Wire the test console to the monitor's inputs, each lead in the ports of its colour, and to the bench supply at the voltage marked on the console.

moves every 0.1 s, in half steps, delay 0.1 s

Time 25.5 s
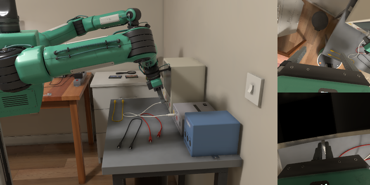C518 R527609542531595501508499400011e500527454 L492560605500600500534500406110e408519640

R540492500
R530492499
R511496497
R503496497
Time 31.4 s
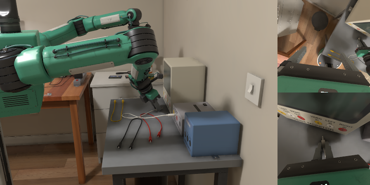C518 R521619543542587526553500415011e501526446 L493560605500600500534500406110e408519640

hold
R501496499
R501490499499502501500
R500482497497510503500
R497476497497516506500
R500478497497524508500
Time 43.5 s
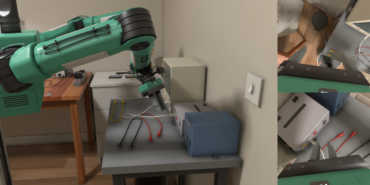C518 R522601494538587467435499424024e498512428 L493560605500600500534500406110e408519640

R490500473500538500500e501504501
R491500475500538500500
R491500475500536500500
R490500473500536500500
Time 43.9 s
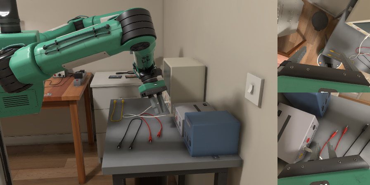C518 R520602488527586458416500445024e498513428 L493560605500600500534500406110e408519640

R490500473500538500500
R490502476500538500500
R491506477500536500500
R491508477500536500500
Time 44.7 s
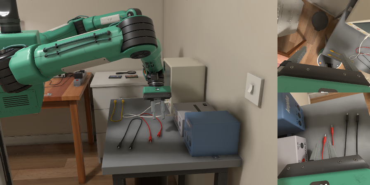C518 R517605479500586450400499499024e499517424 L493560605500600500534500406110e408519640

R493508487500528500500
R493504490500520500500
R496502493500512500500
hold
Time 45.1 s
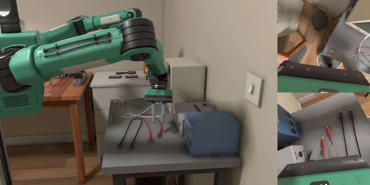C518 R516607477492586450401499515024e499519423 L493560605500600500534500406110e408519640

hold
hold
R500506497
R500516494
R503530492
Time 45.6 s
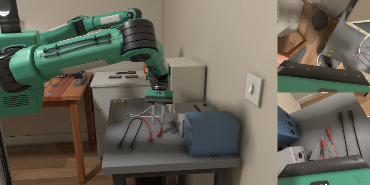C518 R516609477492586450401499515024e499520423 L493560605500600500534500406110e408519640

R504540490
R504540490
R501534493
R501522496
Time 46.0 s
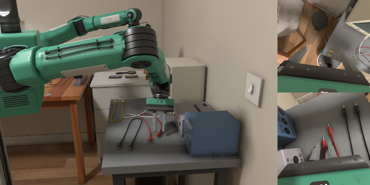C518 R517617475492586450401499515024e500525423 L493560605500600500534500406110e408519640

R500510497
R499502499501500499500
hold
hold
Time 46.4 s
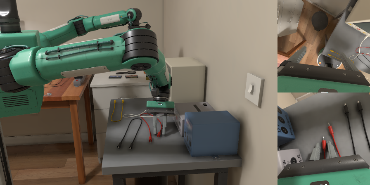C518 R518618475492586450401500515024e500525423 L493560605500600500534500406110e408519640

R499502499500500500476
hold
hold
hold
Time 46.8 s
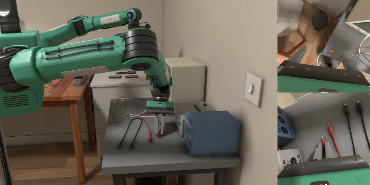C518 R517618475492586450401500515010e500525423 L493560605500600500534500406110e408519640

hold
R499500499
R496496499
R496488499500496500500
R497476500500492500500
R496468501501484499500
R496468504500476500500
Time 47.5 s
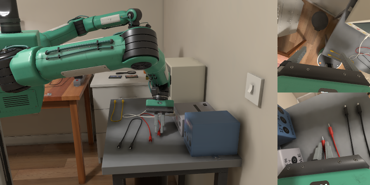C518 R517615475494586450401500511010e499523422 L493560605500600500534500406110e408519640

R500468506500470500500
R503470508500466500500
R503470508500464500500e496478504
R503472508500464500500e494474503
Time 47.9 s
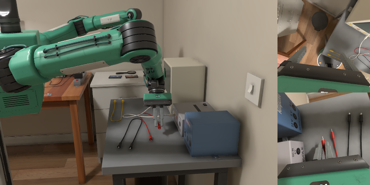C518 R518609477506587450401500487010e498518422 L493560605500600500534500406110e408518640

R503472508500464500500
R501474510500464500500
R503478514500464500500
R503486520500464500500
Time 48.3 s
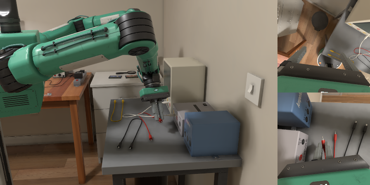C518 R518603479520587454408499460010e497513421 L493560605500600500534500406110e408518640

R501492524500464500500
R500494528501462499500
R501496530501462499500
R501498527500464500500
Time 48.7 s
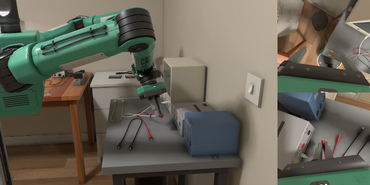C518 R519602485532587462424500435010e497512423 L493560605500600500534500406110e408519640

R503502525500464500500
R504504518500464500500e500500500
R503508511500464500500e499498493
R504510507501464499500e499502487
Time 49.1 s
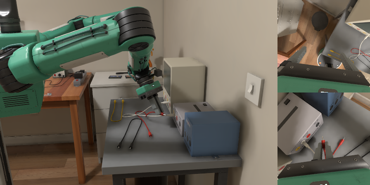C518 R520603490541587472444499417010e497511422 L493560605500600500534500406110e408518640

R504512504501464499500
R506512503500464500500
R506512503500462500500
R504512504500462500500e499518473
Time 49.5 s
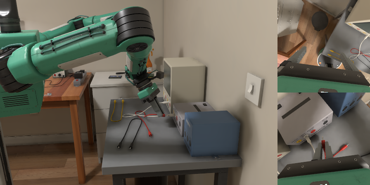C518 R521606491547587485470500405010e496512417 L493560605500600500534500406110e408518640

R503512503500464500500e500534463
R503512503500466500500e500532466
R504510501500470500500
R503506503501476499500
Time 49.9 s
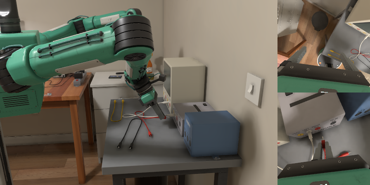C518 R522609492549587498497500400010e496517410 L493560605500600500534500406110e408518640

R500504503501484499500
R499502501500492500500
hold
hold
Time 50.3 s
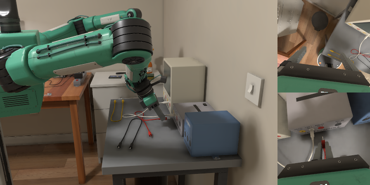C518 R523610493549587504507500400010e495518409 L493560605500600500534500406110e408518640

hold
R511496500
R525496500
R530498501
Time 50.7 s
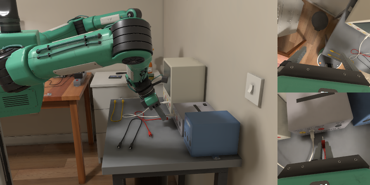C518 R526610493549587503507500400010e495518409 L493560605500600500534500406110e408518640

R530498501
R525498500499500499500
R520498500
R520496500
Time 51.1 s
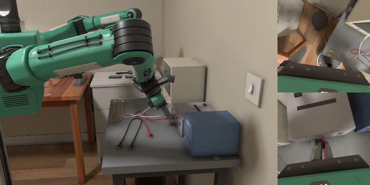C518 R531610494549587503507499400010e496519409 L493560605500600500534500406110e408518640

R523496500
R525494500
R527492499
R524492499
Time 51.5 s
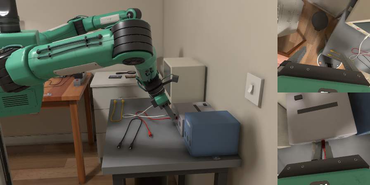C518 R534610494547588503508499400010e496519410 L492560605500600500534500406110e408518640

hold
R513496499
R504498499
R499498499
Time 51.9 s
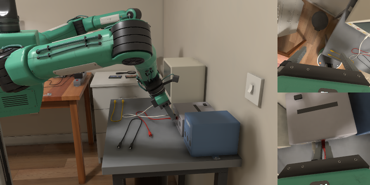C518 R534610494548587503507499400010e496519410 L493560605500600500534500406110e408518640

R497498497
hold
hold
hold
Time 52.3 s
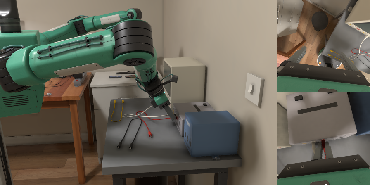C518 R534610494550587503507499400010e496519410 L493560605500600500534500406110e408518640

hold
R499498499500500500514
hold
hold
hold
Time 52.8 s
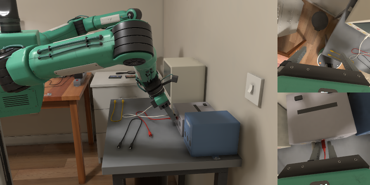C518 R534610493549587503507499400024e496519409 L493560605500600500534500406110e408518640

R497496500
R496490499
R492482497500504500500e499490504
R486476497500510500500e499484510
R483474497500516500500
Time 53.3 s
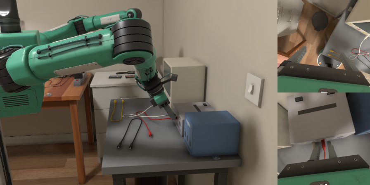C518 R533607493549587502505499400024e495517410 L493560605500600500534500406110e408518640

R482478496501524499500
R477484494500530500500
R477486494500532500500
R479488493500534500500
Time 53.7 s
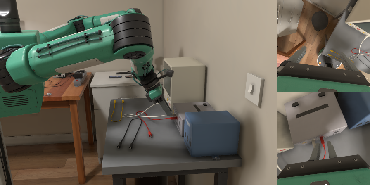C518 R528603492549587492486499401024e496515413 L493560605500600500534500406110e408518640

R477490492500536500500
R477492492500536500500
R477496489500534500500
R479498487500534500500e504498521
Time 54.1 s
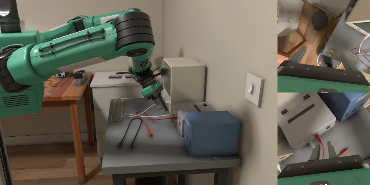C518 R524601491546587480460499408024e497514418 L493560605500600500534500406110e408518640

R480498483500534500500e503498520
R479498482500534500500
R479500482500536500500
R479502482500536500500
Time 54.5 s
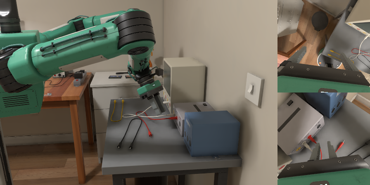C518 R520601487539587468437500422024e497514420 L493560605500600500534500406110e408519640

R479502482500534500500
R477500483500534500500
R479500484500534500500
R480504483500534500500
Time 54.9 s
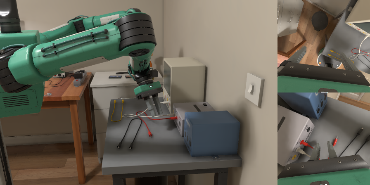C518 R515602484529586459419500442024e498515421 L493560605500600500534500406110e408519640

R480506483500536500500
R480510486500536500500e503506506
R482512487500534500500
R483512489500534500500
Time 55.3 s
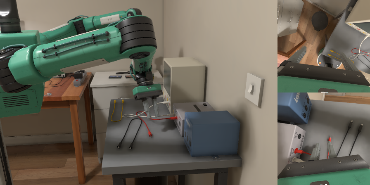C518 R511604480517586452406500466024e498517422 L493560605500600500534500406110e408519640

R484512487501530501500
R487510490501526501500
R490506493500518500500
R493504496500512500500
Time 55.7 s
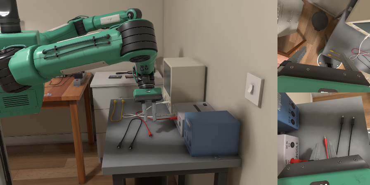C518 R509606478506587450401499487024e499520421 L493560605500600500534500406110e408519640

hold
R497498497
hold
R499498499
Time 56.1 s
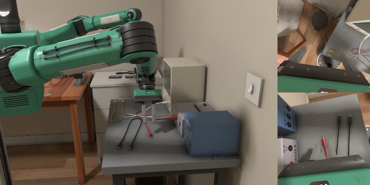C518 R508607478504587450400499491024e499520421 L493560605500600500534500406110e408519640

R499500499
R500506497
R500516494500498500500
R500530492
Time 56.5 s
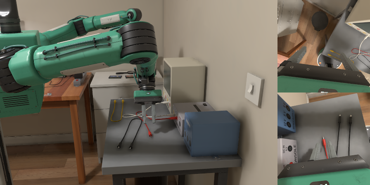C518 R508609477504587450401499490024e499521421 L493560605500600500534500406110e408519640

R500540492500496500500
R500540492
R500534492499498499500
R500522494
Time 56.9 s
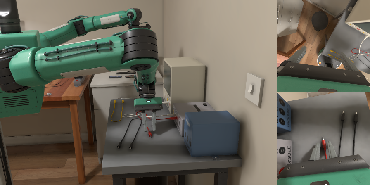C518 R508617476505586450401499488024e500526421 L493560605500600500534500406110e408519640

R499510499
hold
hold
hold
R499502499501500501476
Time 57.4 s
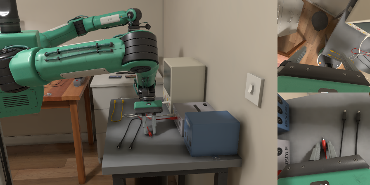C518 R509618476506586449401499488024e500526422 L493560605500600500534500406110e408519640

hold
hold
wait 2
R496500499500500500500
R494494500500498500500
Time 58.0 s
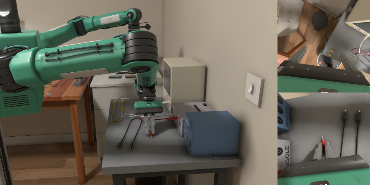C518 R509618476506586450401499488010e500526421 L493560605500600500534500406110e408519640

R496484501500496500500
R500468506500492500500
R503456514500484500500
R503450523500476500500e496464513
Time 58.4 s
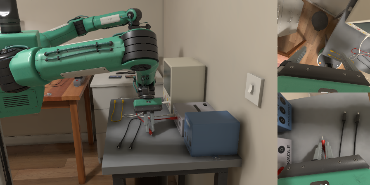C518 R509614477508586450401499483010e499523421 L493560605500600500534500406110e408519640

R504448530500470500500
R507454538500466500500
R507464547500464500500
R509476554500464500500
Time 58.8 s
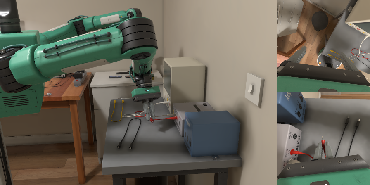C518 R510604484519586453408499460010e499516426 L493560605500600500534500406110e408519640

R510488561500462500500
R511496565501462499500
R510498566501464499500
R509498568500464500500
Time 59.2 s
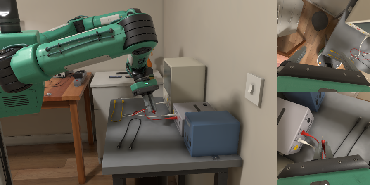C518 R513602498532586461423499436010e499515436 L493560605500600500534500406110e408519640

R509498568500464500500
R509498568501462499500
R510498566501462499500
R509498565500464500500
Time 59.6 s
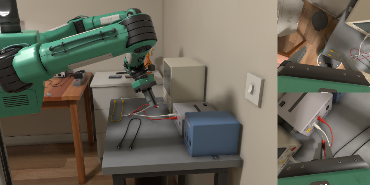C518 R515602514542586471445499417010e499516446 L493560605500600500534500406110e408519640

R507498566500464500500e496498541
R507502561501464499500
R509506551501464499500
R510514535500462500500
